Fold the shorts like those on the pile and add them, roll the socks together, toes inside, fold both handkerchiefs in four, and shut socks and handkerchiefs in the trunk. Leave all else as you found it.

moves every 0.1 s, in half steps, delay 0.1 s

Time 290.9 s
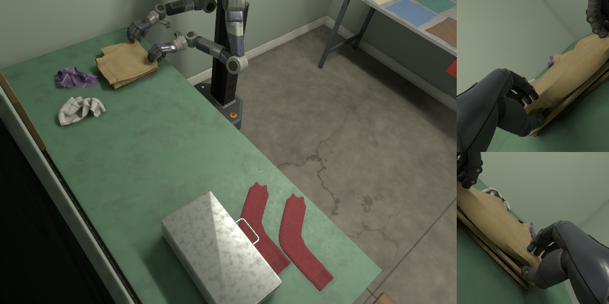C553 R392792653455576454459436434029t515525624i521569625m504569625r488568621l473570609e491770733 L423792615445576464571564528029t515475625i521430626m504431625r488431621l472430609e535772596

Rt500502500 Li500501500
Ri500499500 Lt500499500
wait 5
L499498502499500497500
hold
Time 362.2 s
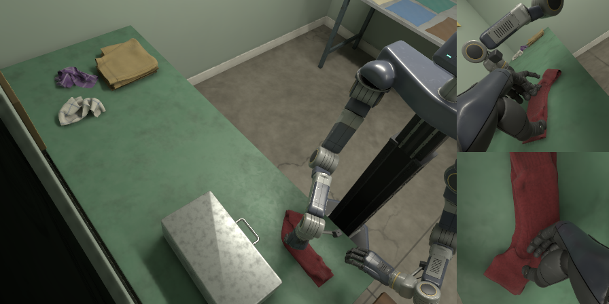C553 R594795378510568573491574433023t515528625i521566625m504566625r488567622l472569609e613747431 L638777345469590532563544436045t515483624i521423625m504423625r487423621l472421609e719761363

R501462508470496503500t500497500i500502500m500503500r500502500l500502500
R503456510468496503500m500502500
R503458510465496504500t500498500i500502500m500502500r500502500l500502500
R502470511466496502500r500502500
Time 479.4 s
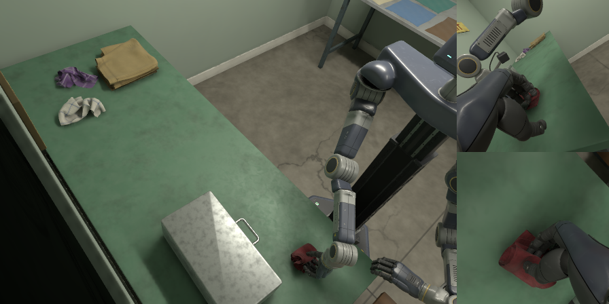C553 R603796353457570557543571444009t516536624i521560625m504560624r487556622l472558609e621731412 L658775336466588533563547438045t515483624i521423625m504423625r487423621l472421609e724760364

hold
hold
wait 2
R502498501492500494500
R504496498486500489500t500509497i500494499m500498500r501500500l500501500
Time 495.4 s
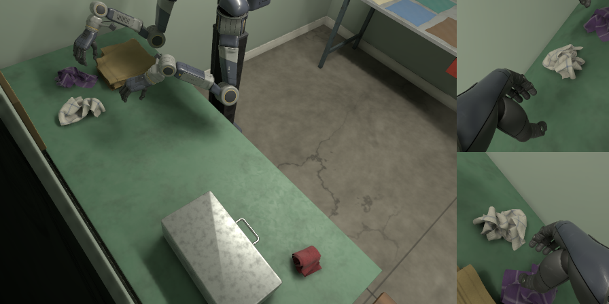C553 R355764570494599491453489412050t515514624i521579625m504579625r487579622l473581610e426759622 L415762514478597496596522515050t515486624i521421625m504421625r487420621l472418609e519757523

R448516471508494497500 L425512510501512499500
R470508483 L454506506
R491500495
R504496501499500501500
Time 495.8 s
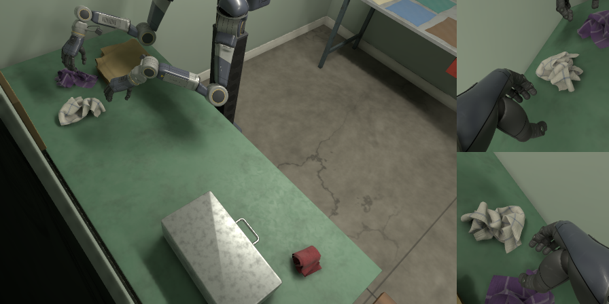C553 R344767564498600496457496410050t515514624i521579625m504579625r487579622l473581610e416753617 L400765516480598498598520508050t515486624i521421625m504421625r487420621l472418609e508750515

hold
hold
hold
R500500500 L499502499
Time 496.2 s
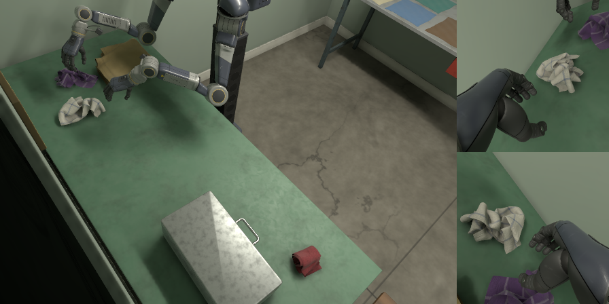C553 R344767564498600495457495410050t515514624i521579625m504579625r487579622l473581610e417753617 L400764516479598498597521508050t515486624i521421625m504421625r487420621l472418609e508750515

R500500500 L499504499
hold
hold
hold
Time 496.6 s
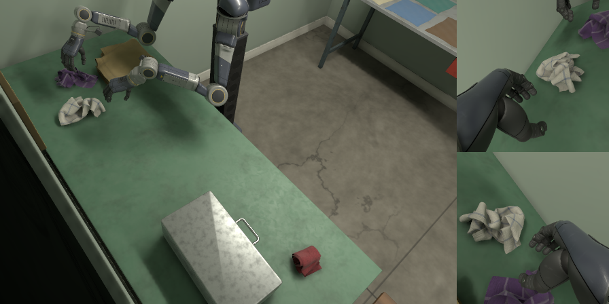C553 R344767564498600495457495410050t515514624i521579625m504579625r487579622l473581610e416753617 L399765516479598499598521508050t515486624i521421625m504421625r487420621l472418609e508750515

R499518483500510500500t500503500i500499500r500498500l500498500
R497538465500522500500t500508499i500496500m500498500r500495500l500495500
R498546458499524501500t500503500i500499500m501500500
R498544460499524501500t500510499i500495500m500497500r500495500l500496500 L503498500
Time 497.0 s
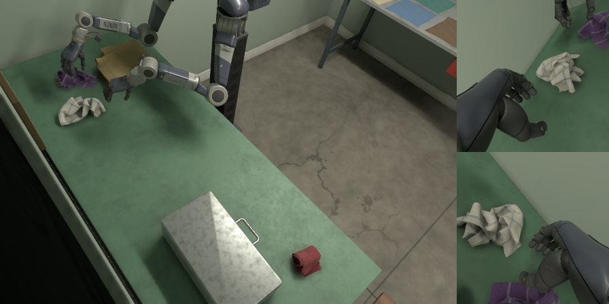C553 R343773559497600496448495415043t515519624i521577625m504578625r487576622l473578610e418753616 L399765516479598499598521508050t515486624i521421625m504421625r487420621l472418609e508750515

R499542466499526501500t500501500i500497500m500497500l500499500
R499540472499526501500t500503500i500495500m500495500r500495500l500497500
R500540476499524501500t500501500i500495500m500495500l500497500
R499538480499524501500t500503500i500495500m500496500r500496500l500496500
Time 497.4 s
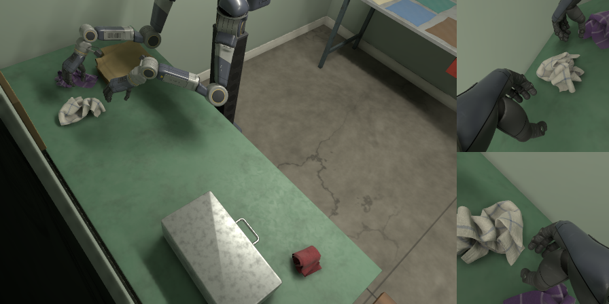C553 R342782552496600496433494426035t515523624i521572625m504574625r487571622l473575610e422755615 L400765516479598499597521508050t515486624i521421625m504421625r487420621l472418609e508750515

R498536485499520501500i500496500m500496500l500496500
R498534490499516501500t500499500i500499500m500500501
R498532493t500507499i500496499m500498500
R500530494t500501500i500499500m500497500
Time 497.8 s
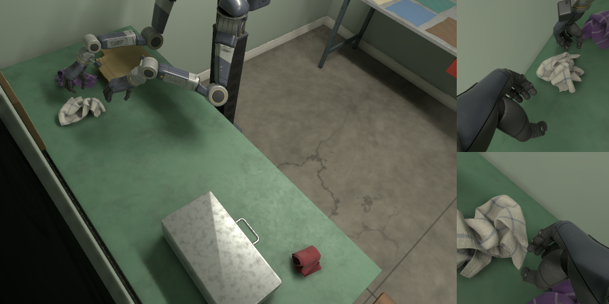C553 R342791548495600496423493436030t515525624i521568625m504571626r487568622l472570610e425756614 L400765516479598499597521508050t515486624i521421625m504421625r487420621l472418609e508750515

R500530494t500504499i500497499m500498499
R500530497t500498501i500501501m500498500
R500526500t500503500i500499500m500499500
R500524500t501508498i500496499m500498499
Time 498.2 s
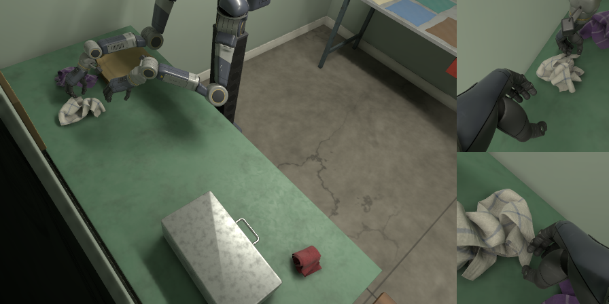C553 R341797547495600495423493436025t515527624i521566625m504568625r487568622l472570610e425756614 L400765516479598499597521508050t515486624i521421625m504421625r487420621l472418609e508750515

R501514501t500499500i500501500m500499500
Rm500500501
R501498501m500501501
hold
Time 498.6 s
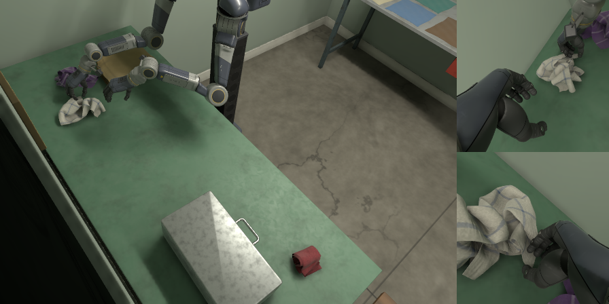C553 R341800547495600495423493436024t515528624i521567625m504567625r487568622l472570610e425756614 L400765516479598499597521508050t515486624i521421625m504421625r487420621l472418609e508750515

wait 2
R501500501
R501502501
R501504501
R501504501
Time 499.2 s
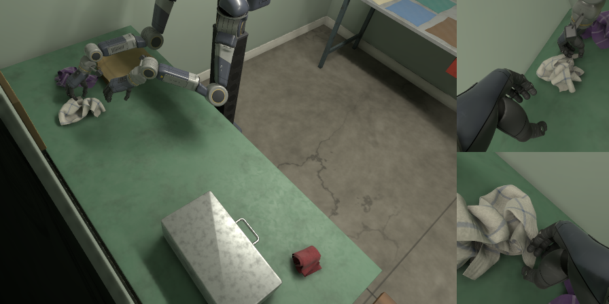C553 R341801547495600495423493436025t515527624i521567625m504567626r487568622l472570610e425756614 L400765516479598499597521508050t515486624i521421625m504421625r487420621l472418609e508750515

R501502501
R501502501
R501502501
hold
Rt500499501
hold
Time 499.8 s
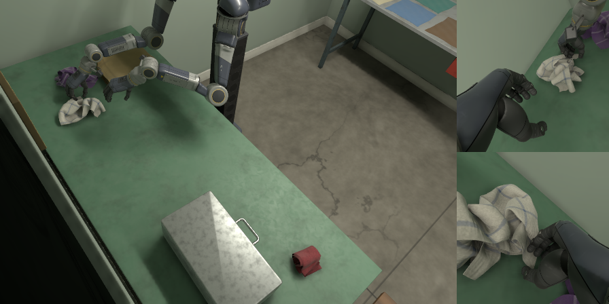C553 R341801547495600495423493436025t515527624i521567625m504567626r487568622l472570610e425756614 L400765516479598499597521508050t515486624i521421625m504421625r487420621l472418609e508750515

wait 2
R501504501t500501500m500499500r500497500l500497500
Ri500499500m500498500r500498500l500498500
R500504500t500503500i500497500m500497500r500497500l500497500
R499506499t500506499i500498500m500499500r500495500l500495500
Rt501512497i500495499m500498499
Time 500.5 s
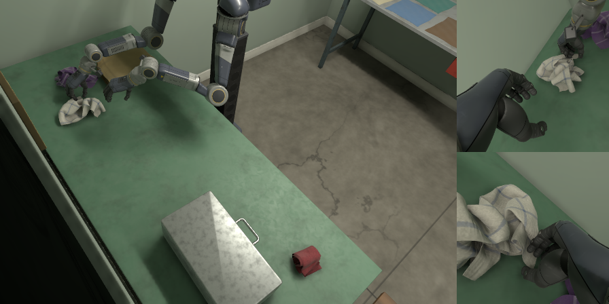C553 R341801547495600495423493436024t515527625i521566625m504566626r487566622l472568610e425755614 L400765516479598499597521508050t515486624i521421625m504421625r487420621l472418609e508750515

R497504500t502519495i500492498m500496498r500496500l500496500
hold
R500500500t502516494i500491497m500495498r500498500l500498500
R500500500t501514494i499491497m500494499r500498500l500498500
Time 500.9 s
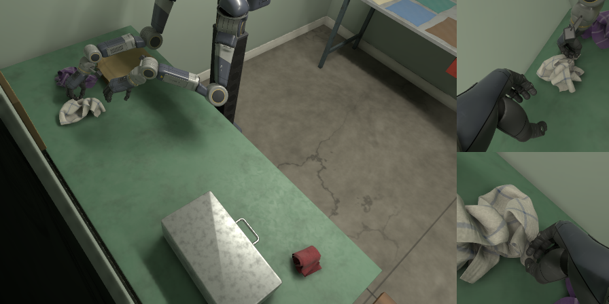C553 R340802546495600495423493436002t516543621i521558624m504562624r487560622l472562610e424755613 L399765516479598499598521508050t515486624i521421625m504421625r487420621l472418609e508750515

R500502500t501511495r500498500l500498500
R499502499t501506498i499494498r500498500l500498500
Rt499487505i501501502m500501502r500499500l500499500
R499500499t499489505i501501502m500500502r500498500l500498500
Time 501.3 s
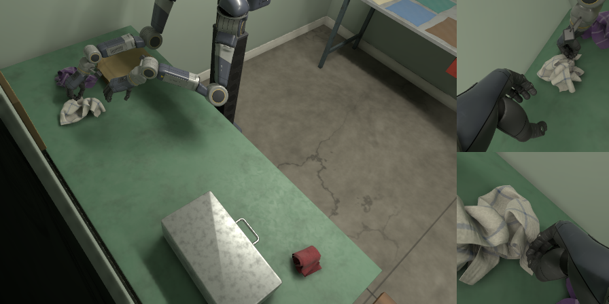C553 R340802546495600495423493436000t516548619i520557623m504556623r487558622l472560610e424755613 L400765516479598499597521508050t515486624i521421625m504421625r487420621l472418609e508750515

Ri501501502r500499500
R500504500t501500500i500502500m500501500r500497500l500497500
R500506500t502512496i499495498m500497499r500496500l500497500
R499506499t503522490i499490496m500494497
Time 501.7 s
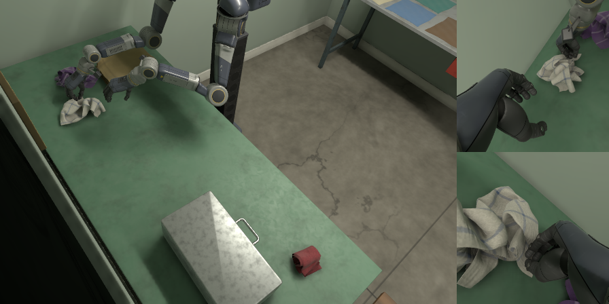C553 R339802545495600495423493436000t515541623i521555624m504557625r487556622l472558610e423754612 L400765516479598499597521508050t515486624i521421625m504421625r487420621l472418609e508750515

Rt503523489i499489496m500493497
hold
R502506504l501499500
R502506504t504518491i500488495
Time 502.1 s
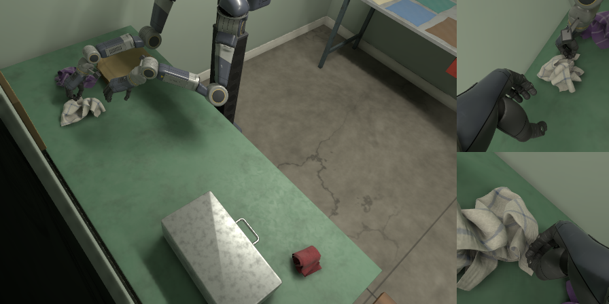C553 R339802545494600495423493436000t514548621i520554624m504553623r487553622l472556610e423754612 L400765516479598499597521508050t515486624i521421625m504421625r487420621l472418609e508750515

R501500501500500500500t501493503i501501501m500501502r500496500l500496500
Rt501495503i501499501m500499502r500494500l500494500
Rt501497503m500498502
R501500501i500497501m500496501
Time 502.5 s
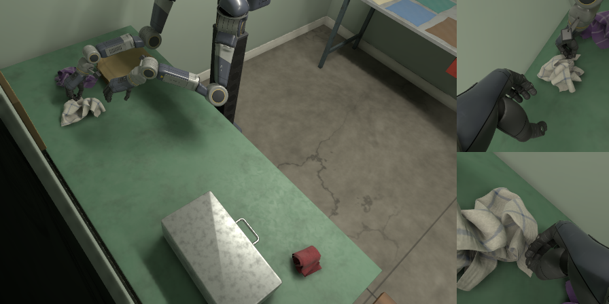C553 R339802545494600495423492436000t515544623i521554625m504553625r487548622l472551610e423754612 L400765516479598499597521508050t515486624i521421625m504421625r487420621l472418609e508750515

Rt500501501i500496500m500495500
Rt500503501i500495500m501495500
Ri500494498
R503504503t501507497i499494498m501496498
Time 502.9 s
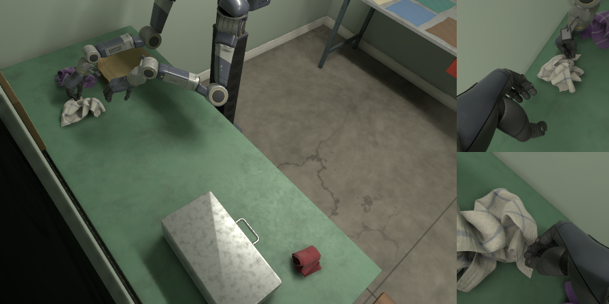C553 R339801545494600495423492436000t515544625i522553626m504549627r487547622l473549610e423754612 L400765516479598499597521508050t515486624i521421625m504421625r487420621l472418609e508750515

Rt502520492i498486495m500493496
Rt504530486i497481492m501490495
Rt504531485i498480491m501490494
hold
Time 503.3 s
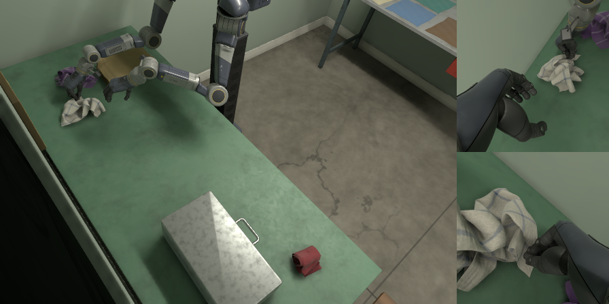C553 R339801545494600495423492436000t515547624i523551626m506547626r487547622l473549610e423754612 L400765516479598499597521508050t515486624i521421625m504421625r487420621l472418609e508750515

Rm499491495
Ri497479491
hold
Rt503530485
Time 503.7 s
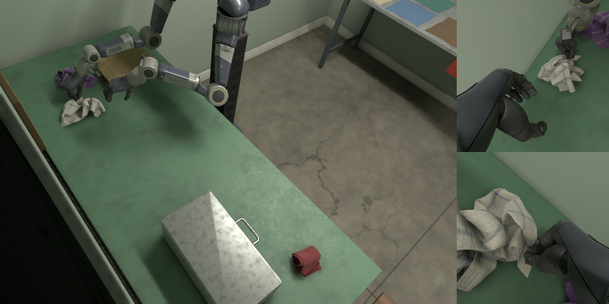C553 R339801545494600495423492436000t516547624i522552626m507547625r487547622l473549610e423754612 L400765516479598499597521508050t515486624i521421625m504421625r487420621l472418609e508750515

Ri496480491
hold
Rt502528486i496482492m498492495
R501496501503500497500t501516492i498491496m497497497r500503500l499504500
R501492501t499501498i498496498m497502499r500506500l499506500
R500490500503500497500t499490500i499505500m497507501r500507500l500508500
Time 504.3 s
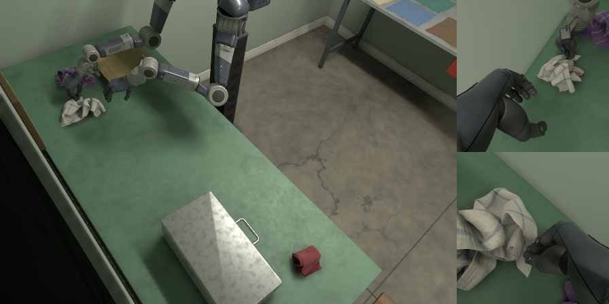C553 R339801545495600496423494436000t516548624i523554627m506548625r487548622l472551610e422754612 L400765516479598499597521508050t515486624i521421625m504421625r487420621l472418609e508750515

R501488501503500497500i498502499m499506500r500507500
R500488500503500497500t500490501i500505500m500507500r500506500l500505500
R501490499503500497500t499494501i499503500m500507500r500505500l500505500
R501494499504500496500
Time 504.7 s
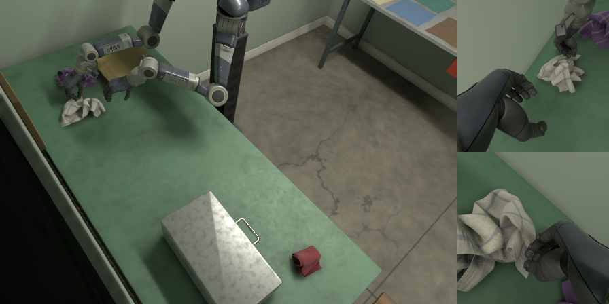C553 R339799545498600498423497436004t515537624i521558626m504555625r487557622l472558610e421752611 L400765516479598499597521508050t515486624i521421625m504421625r487420621l472418609e508750515

R501496499t500495500i500504499m500507500r500506500l500506500
R499498499501500499500t500494500i500506499m500506500r500507500l500506500
R500498497501500499500i500505500r500505500
R500498497t500491500i500509500m500508500r500508500l500508500
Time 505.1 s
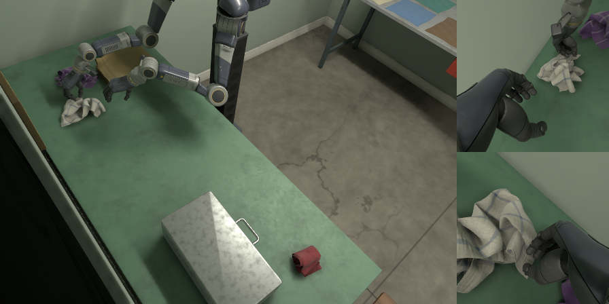C553 R338799544500600500423500436017t515531625i521563625m504563625r487564622l472566610e420751609 L400765516479598499597521508050t515486624i521421625m504421625r487420621l472418609e508750515

hold
R501500499m500505500
R501502499
R501504501
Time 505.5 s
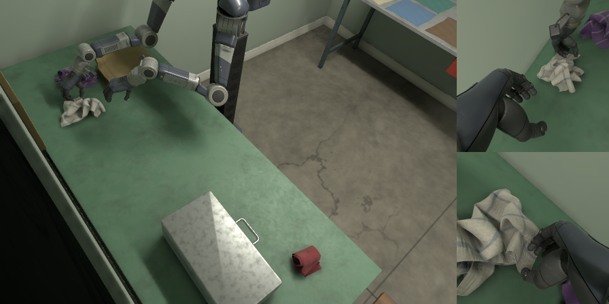C553 R338799543500600500423500436031t515524624i521570625m504570625r487570622l472572610e419750609 L400765516479598499597521508050t515486624i521421625m504421625r487420621l472418609e508750515

R503506503
R503508503
R501508501
hold
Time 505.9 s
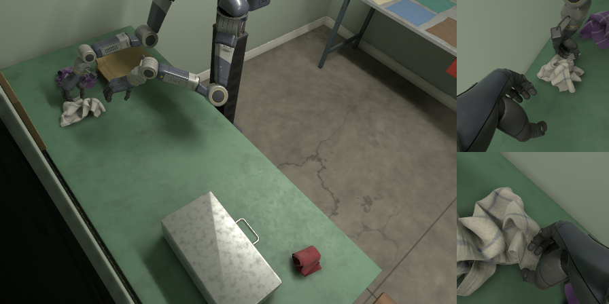C553 R338801543500600500423500436032t515523624i521570625m504570625r487571622l472573610e419750609 L400765516479598499597521508050t515486624i521421625m504421625r487420621l472418609e508750515

hold
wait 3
R503498503
hold
R503498503
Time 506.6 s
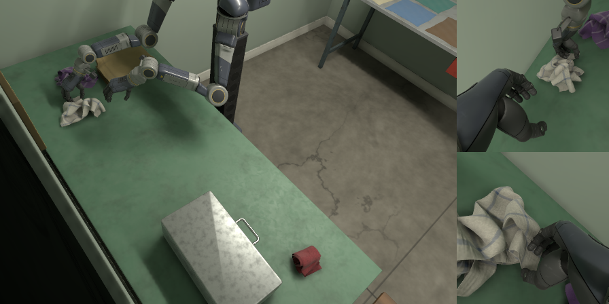C553 R338801543500600500423500436032t515523624i521570625m504570625r487571622l472573610e419750609 L400765516479598499597521508050t515486624i521421625m504421625r487420621l472418609e508750515

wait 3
R501500501
R501504501
R501506501
R501506501
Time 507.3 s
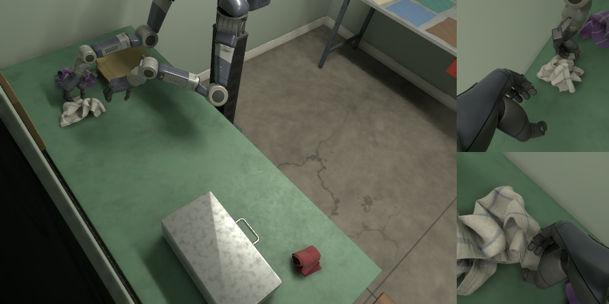C553 R339802543500600500423500436032t515523624i521570625m504570625r487571622l472573610e419751609 L400765516479598499597521508050t515486624i521421625m504421625r487420621l472418609e508750515

R503508503
hold
hold
hold
Ri500500501
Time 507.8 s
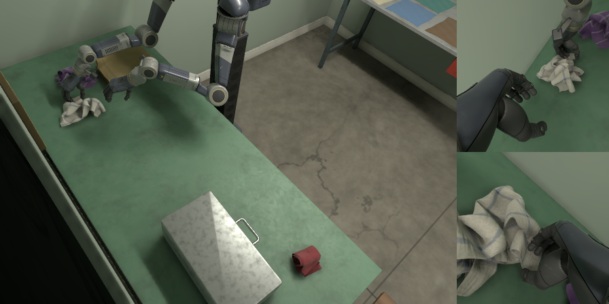C553 R338802543500600500423500436032t515523624i521570625m504570625r487571622l472573610e419750609 L400765516479598499597521508050t515486624i521421625m504421625r487420621l472418609e508750515

Rm500501501
R503510503t501501500
hold
Ri500502500
hold
R500500500500500500500
R500500500503500497500i500502500
R500500503505502494500t501502500
R500498503505502494500t500501500i500501500
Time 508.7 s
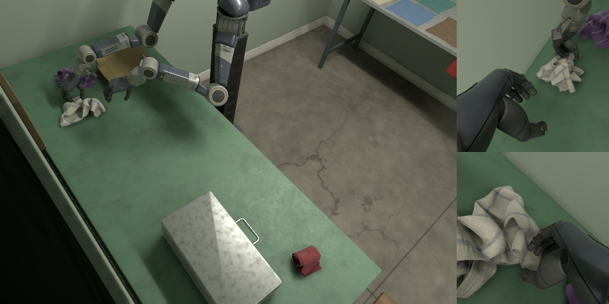C553 R338802543500600500423500436032t515523624i521570625m504570625r487571622l472573610e419750608 L400765516479598499597521508050t515486624i521421625m504421625r487420621l472418609e508750515

R497498500t499500500
R494498497501500499500
R493500496
R494504497t500499500i500499500m499501500
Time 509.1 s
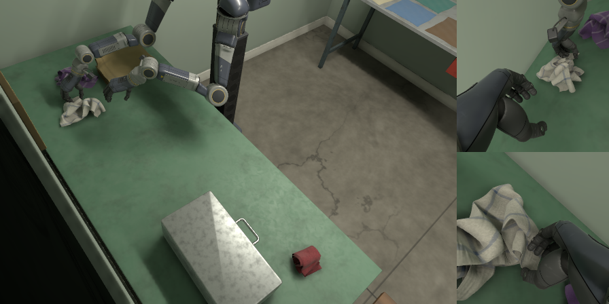C553 R337801543503600503422504437031t515524624i521571625m504570625r487571622l472573610e416748607 L400765516479598499597521508050t515486624i521421625m504421625r487420621l472418609e508750515

R500508500
hold
Ri500502500m500502500
hold
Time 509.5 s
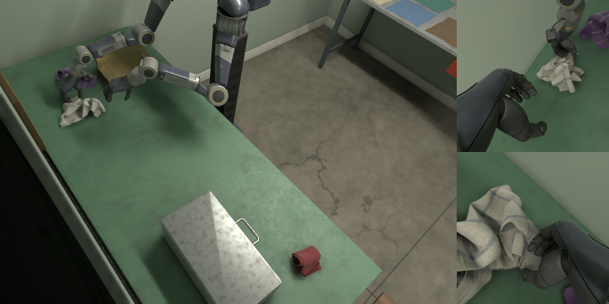C553 R336802542503600503422504437031t515523624i521569625m504570625r487571622l472573610e416747606 L400765516479598499597521508050t515486624i521421625m504421625r487420621l472418609e508750515

Rm500502501
Ri500502501m500502501
R503508503i500503501
Rm501503501
hold
hold
Ri500504501
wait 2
Ri501505502m500502502
hold
Ri501506501m499502501
Rm499502501
hold
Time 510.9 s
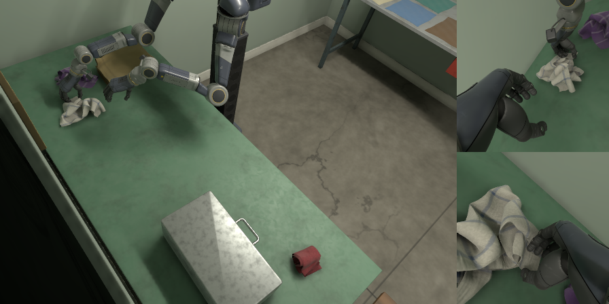C553 R336801542502600502422503437032t515523624i521570626m504570626r487571622l472573610e415747606 L400765516479598499597521508050t515486624i521421625m504421625r487420621l472418609e508750515

hold
Ri500504501
R504508504t500503500i500499500m500499500r500494500l501495500
Rt501507498i500496499m500498499l501494500
Rt501512498i500493499m500496499r500495500
Rt501514496i499491498m500495499r500497500l500497500
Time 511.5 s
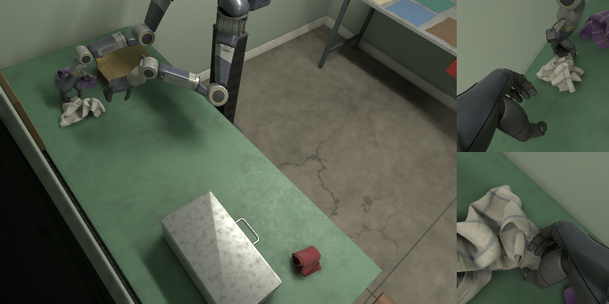C553 R336801542502600502422503437029t515526624i521570625m504569625r487566622l473569610e415747606 L400765516479598499597521508050t515486624i521421625m504421625r487420621l472418609e508750515

R506508505t501516496i499490498m500495499
Rt501513496i500491498m500495499r500497500l500497500
R504506504t500506499i500495499
Rt500499501i500498500r500497500l500496500
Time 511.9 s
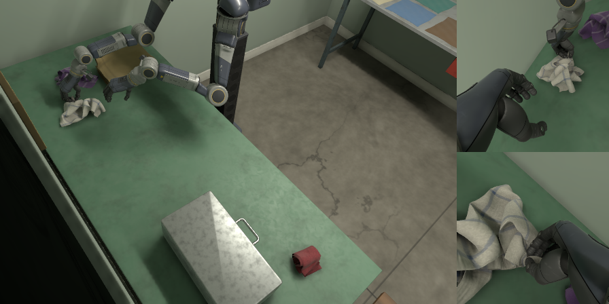C553 R336802542503600503422504437003t516543620i521559623m504563623r487563622l473565610e416747606 L400765516479598499597521508050t515486624i521421625m504421625r487420621l472418609e508750515

R504508504t499495502i500500501m500500501r500497500
Rt499494502i500501501r500497500l500497500
Rt499494502i500502501
R504510504t500495502r500498500l500498500
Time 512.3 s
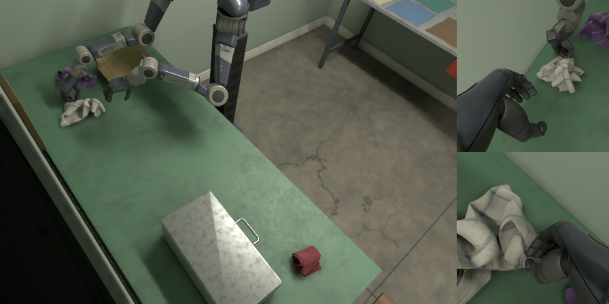C553 R336802542503600502422503437005t516540622i521558624m504561624r487559622l473561610e415747606 L400765516479598499597521508050t515486624i521421625m504421625r487420621l472418609e508750515

Rr500499500l500499500
Rt500495501i500504501m500501501r500502500l500502500
Rt499493502i500504502r500505500l500505500
R504508504t499492502i501505502m500501502
Rt500496501m500502501r500499500l500499500
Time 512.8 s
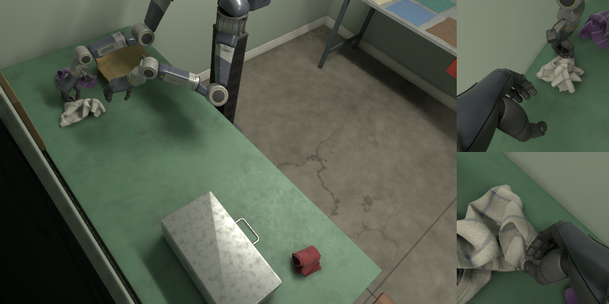C553 R336802542503600503422504437009t515536623i521559624m504561624r487560622l472562610e415746606 L400765516479598499597521508050t515486624i521421625m504421625r487420621l472418609e508750515

Rt501505499i501500500m500499500r500496500l500496500
Rt501512497i500497499m500498499
R506508503t501512497i499496499
Rt501512496i499495498m500498499r500499500
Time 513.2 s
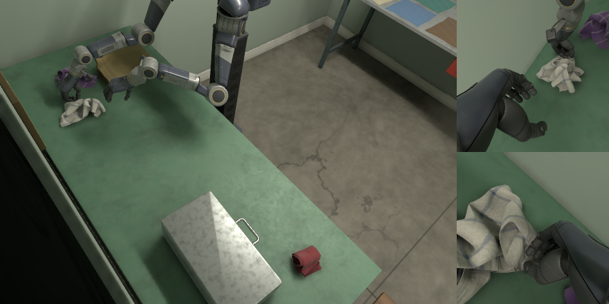C553 R336802542503600503422504437006t516538623i521558624m504560624r487558622l472560610e415746606 L400765516479598499597521508050t515486624i521421625m504421625r487420621l472418609e508750515

Rt501509497i500495499m500498500r500498500l500499500
Rt501511495i500493498m500497499
Rt501510496m500497500l500498500
Rt502514494i499491497m500496499r500499500
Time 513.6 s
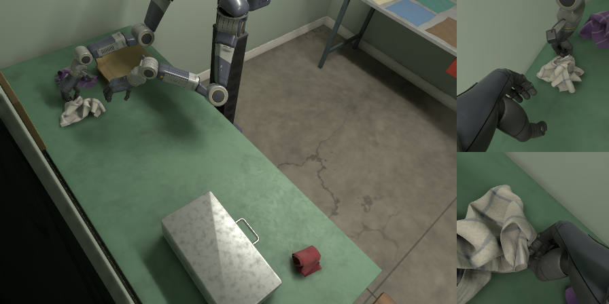C553 R336802542503600503422504437000t516547620i521556624m504558623r487556622l472559610e415747606 L400765516479598499597521508050t515486624i521421625m504421625r487420621l472418609e508750515

R504508504m500496499r500499500l500498500
Rt503515493i499489496m501495499r500498500
R504508504t503516492i500488495m501494498r500498500l500498500
Rr500498500
Rt503517492
hold
Rm500494498
Ri498487495r500499500l500499500
hold
Rt503517491
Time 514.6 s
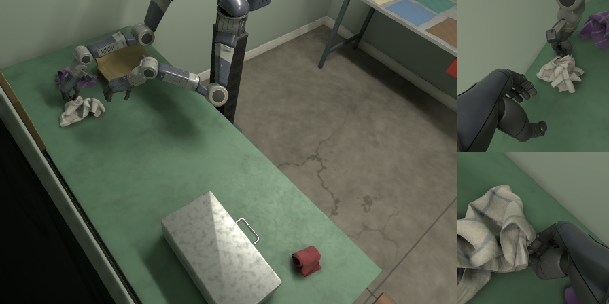C553 R336802542503600503422504437000t515548621i521555624m504557624r487553622l472555610e415747606 L400765516479598499597521508050t515486624i521421625m504421625r487420621l472418609e508750515

Rm500493497
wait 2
R502494504500500500500
R500490508
R500482508l500499500
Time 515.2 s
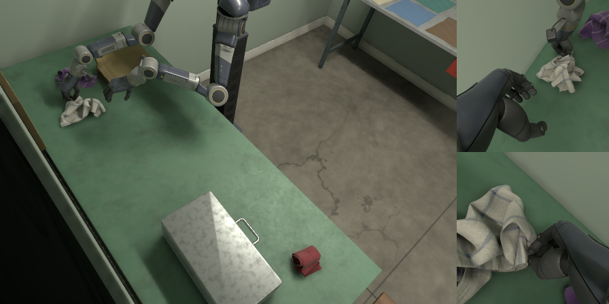C553 R336801542503600503422504437000t515549620i520556624m503556624r487553622l472555610e416747606 L400765516479598499597521508050t515486624i521421625m504421625r487420621l472418609e508750515

R503476508499498501500
R503472508
R502472507499500501500
R500470508
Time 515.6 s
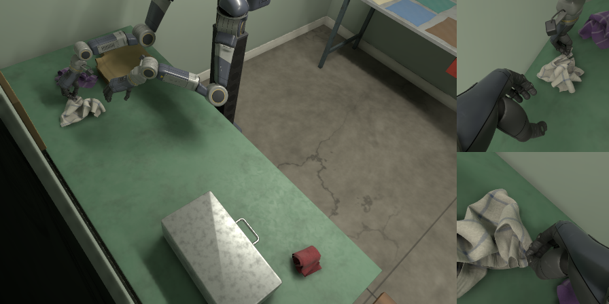C553 R336796544502600502423503436000t515549620i520556625m503556624r487553622l472554610e417748607 L400765516479598499597521508050t515486624i521421625m504421625r487420621l472418609e508750515

R500470508497500500500
R500468508496498502500
R502468510496496504500
R502466510496496504500
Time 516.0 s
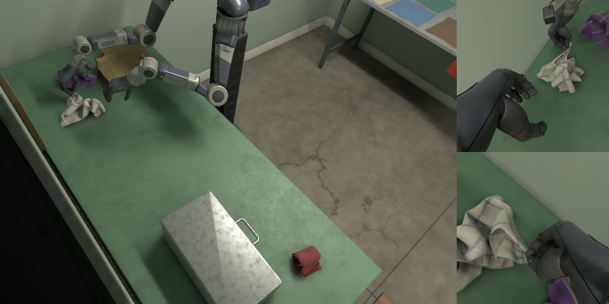C553 R336790545501600500423500436000t515549620i520556625m503556624r487553622l472554610e417749608 L399765516479598499597521508050t515486624i521421625m504421625r487420621l472418609e508750515

R505466510496496504500
R503464511495496506500
R503462511495496506500
R505460513496496504500
